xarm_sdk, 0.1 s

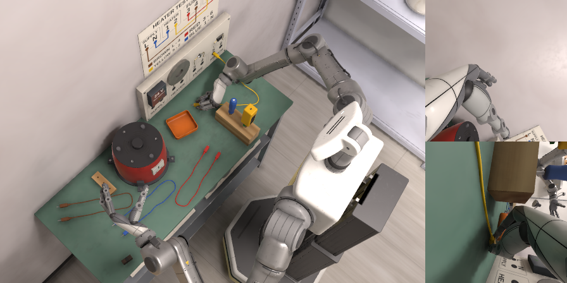R 647 -146 14, 64 51 -58, -59 80 4, 3, tips 16 36 135, 17 63 136, 7 47 80, -11 44 71. L 527 416 447, 57 -81 15, -82 -57 3, 104, tips 9 10 133, 25 -112 135, 7 -113 135, -11 -113 131. Base. Camera 135 641 1755, 19 -36 -92, -81 -58 6
right.set_servo_cartesian([647.0, -146.2, 13.5, 175.7, 54.6, -147.0])
right.set_gripper_position(21)
right.move_thumb(16.2, 36.2, 134.5)
right.move_index(17.4, 63.4, 135.8)
right.move_middle(7.0, 46.6, 80.1)
right.move_ring(-10.7, 43.6, 70.9)
left.set_servo_cartesian([526.7, 416.2, 446.9, 11.5, -81.2, 113.7])
left.set_gripper_position(850)
left.move_thumb(8.8, 9.9, 133.1)
left.move_index(24.9, -112.5, 134.8)
left.move_middle(6.5, -112.5, 135.3)
left.move_ring(-11.4, -113.2, 131.3)
base.move(0.0, 0.0, 0.0)

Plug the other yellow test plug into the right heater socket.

right.set_servo_cartesian([646.9, -146.2, 13.6, 175.7, 54.6, -147.0])
right.set_gripper_position(0)
right.move_thumb(16.7, 44.2, 132.1)
right.move_index(18.3, 54.9, 132.8)
right.move_middle(7.0, 46.6, 79.2)
right.move_ring(-10.5, 43.4, 70.9)
left.set_servo_cartesian([526.9, 416.1, 446.8, 10.9, -81.2, 114.3])
